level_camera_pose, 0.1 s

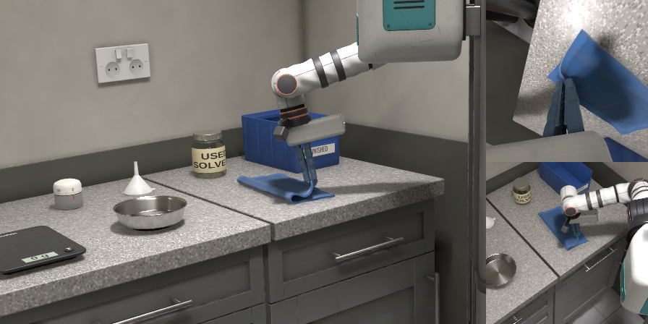R 124 427 1747, 20 97 -12, -96 21 16, 3. Camera 476, -1 22 98, 100 5 0
R531607687520597488404521516003

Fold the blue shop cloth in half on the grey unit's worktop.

R531607687519597489404521517000
